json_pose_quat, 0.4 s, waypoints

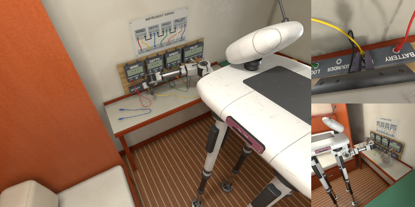R 866 205 874, 62 -1 -78, 0 100 -1, 12. Base. Camera -185 524 1705, 69 -24 -68, -42 -90 -11
{"arm": {"position": [0.866, 0.205, 0.874], "rotation": [0.331, 0.001, 0.944, -0.004], "gripper": 0.012}, "base": [0.000, 0.000, 0.000]}

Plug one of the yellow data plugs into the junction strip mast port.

{"arm": {"position": [0.884, 0.206, 0.871], "rotation": [0.333, 0.000, 0.943, -0.003], "gripper": 0.000}}
